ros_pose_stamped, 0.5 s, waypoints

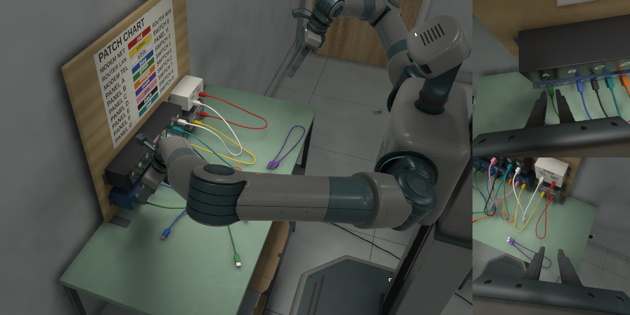R 471 -347 260, 36 10 -93, 25 -97 -1, 34. L 746 229 93, 43 0 -90, 0 -100 1, 23. Base. Camera 211 977 1054, 24 -70 -67, -94 -34 2
right_pose: {position: {x: 0.4706, y: -0.3466, z: 0.2596}, orientation: {x: -0.974, y: -0.125, z: -0.189, w: 0.027}}
right_gripper: {position: 0.0338}
left_pose: {position: {x: 0.7463, y: 0.2290, z: 0.0928}, orientation: {x: 0.975, y: 0.002, z: 0.220, w: 0.003}}
left_gripper: {position: 0.0228}
base: {forward: 0.0000, left: 0.0000, turn_left: 0.000}

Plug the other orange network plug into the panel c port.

right_pose: {position: {x: 0.4709, y: -0.3465, z: 0.2594}, orientation: {x: -0.974, y: -0.125, z: -0.189, w: 0.027}}
left_pose: {position: {x: 0.7288, y: 0.2221, z: 0.1175}, orientation: {x: 0.973, y: 0.076, z: 0.219, w: -0.014}}
